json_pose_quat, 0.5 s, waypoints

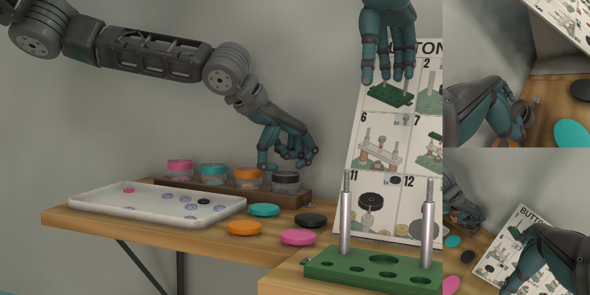R 330 -415 250, 0 0 -100, 100 0 0, 96, tips 15 -12 123, 21 106 124, 4 106 125, -13 107 122. L 473 -209 58, 7 0 -100, -74 67 -5, 21, tips 17 -22 107, 17 -72 107, 6 -44 73, -10 -40 65. Camera -616 -686 312, 86 48 -17, 49 -87 0
{"right": {"position": [0.330, -0.415, 0.250], "rotation": [0.000, 0.707, 0.707, 0.000], "gripper": 0.096, "thumb": [0.015, -0.012, 0.123], "index": [0.021, 0.106, 0.124], "middle": [0.004, 0.106, 0.125], "ring": [-0.013, 0.107, 0.122]}, "left": {"position": [0.473, -0.209, 0.058], "rotation": [0.031, -0.408, 0.912, -0.011], "gripper": 0.021, "thumb": [0.017, -0.022, 0.107], "index": [0.017, -0.072, 0.107], "middle": [0.006, -0.044, 0.073], "ring": [-0.010, -0.040, 0.065]}}

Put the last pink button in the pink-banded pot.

{"left": {"position": [0.432, -0.077, 0.062], "rotation": [0.023, -0.140, 0.990, 0.025], "index": [0.017, -0.072, 0.108], "middle": [0.006, -0.044, 0.074]}}
